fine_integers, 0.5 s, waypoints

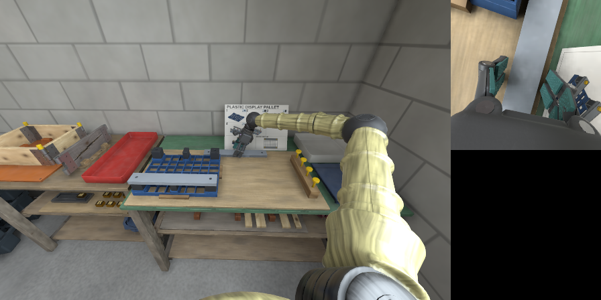R 807 -543 39, 20 31 -93, 84 -54 0, 74. Base. Head -31 35. Camera 126 -47 628, 70 -42 -57, -52 -86 0
80700,-54330,3941,-25673,-13958,-4875,7445,0,0,0,-5421,6044

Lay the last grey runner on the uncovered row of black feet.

80760,-54309,3795,-25672,-13958,-4885,4941,18,1,2,-5401,6047
